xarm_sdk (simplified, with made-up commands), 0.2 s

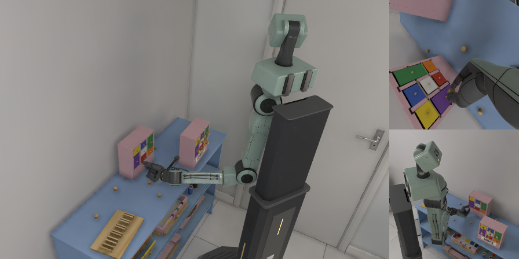R 495 360 110, 88 48 6, 24 -33 -91, 4, tips 20 40 148, 21 71 150, 8 54 76, -14 52 67. Base. Camera -850 931 1375, 69 -44 -57, -49 -87 8
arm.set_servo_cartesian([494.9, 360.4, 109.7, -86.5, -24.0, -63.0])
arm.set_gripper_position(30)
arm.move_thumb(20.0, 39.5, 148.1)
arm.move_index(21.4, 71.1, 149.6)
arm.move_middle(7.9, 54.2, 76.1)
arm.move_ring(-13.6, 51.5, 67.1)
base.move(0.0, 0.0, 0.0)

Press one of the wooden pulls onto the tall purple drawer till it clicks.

arm.set_servo_cartesian([502.4, 367.0, 110.9, -89.0, -28.4, -58.4])
arm.set_gripper_position(0)
arm.move_thumb(22.1, 52.6, 144.3)
arm.move_index(23.3, 58.5, 145.9)
arm.move_middle(7.9, 53.7, 76.5)
arm.move_ring(-13.6, 51.1, 67.3)
